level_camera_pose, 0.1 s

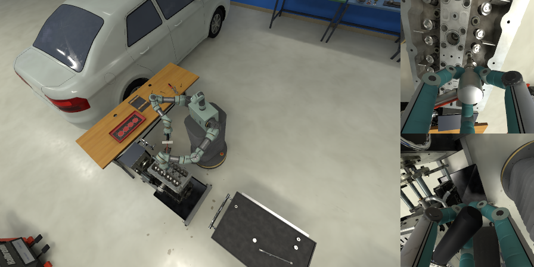R -487 1586 886, -17 97 -18, 98 19 5, 3, tips 0 -7 145, 10 5 147, -9 5 147. L -458 1518 488, -9 98 -15, 10 -14 -99, 15, tips 0 20 146, 12 -5 146, -11 -6 145. Base. Camera 2515, -7 87 49, 100 9 0
R378897472483597482598519505003t500500500i500500500m500500500 L386880372491598485510486401015t500500500i500500500m500500500 B500500500

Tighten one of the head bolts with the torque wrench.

R363894469483597481596521520001t500499501i499500499m501496498 L385879372491598485524488404026t500465476i472525473m528522474
